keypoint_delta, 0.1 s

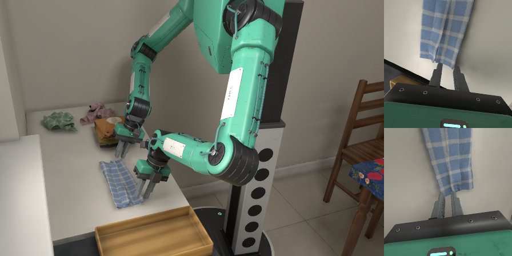R -229 819 1221, -34 92 -17, -83 -38 -41, 14. L -116 818 988, -34 93 -16, 84 37 40, 25. Base. Camera 1633, 3 49 87, 100 -7 0

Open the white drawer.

R484483493539509520519513510 L483484492535506516524517511 B500500500
